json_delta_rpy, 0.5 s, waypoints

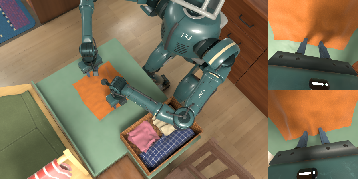R 475 -180 13, 0 0 -100, 100 0 0, 38. L 467 42 13, 0 0 -100, -100 -1 0, 40. Base. Camera 734 437 1212, -28 -31 -91, -79 61 4

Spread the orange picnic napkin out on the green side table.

{"right": {"position": {"x": -0.9, "y": 0.1, "z": -6.0}, "rotation": {"roll": 0.0, "pitch": 0.5, "yaw": -0.1}, "grip": 0.29}, "left": {"position": {"x": -0.3, "y": -0.1, "z": -6.0}, "rotation": {"roll": 0.0, "pitch": 0.5, "yaw": 0.0}, "grip": 0.29}, "base": {"forward": -0.1, "left": 0.0, "turn_left": 0.0}}
